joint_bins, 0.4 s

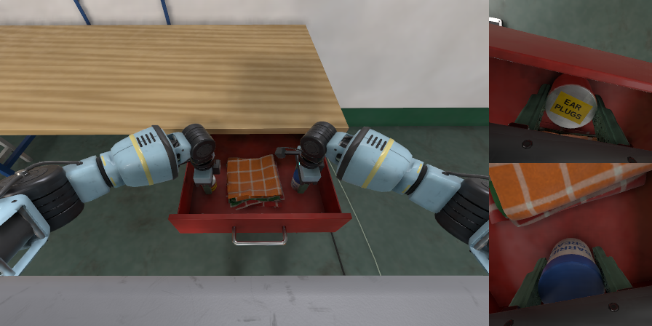R joints 84 31 -75 83 62 -82 -40, 532 -184 687, 0 1 -100, 100 1 0, 58. L joints 88 22 -82 78 63 -80 -34, 530 118 679, -1 0 -100, 100 0 -1, 52. Torso joints 384. Base. Head 0 55. Camera 194 0 1276, 57 0 -82, 0 -100 0

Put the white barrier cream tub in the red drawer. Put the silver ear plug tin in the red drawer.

128 129 128 130 128 127 129 204 128 129 128 130 128 127 129 191 128 128 128 128 128 128
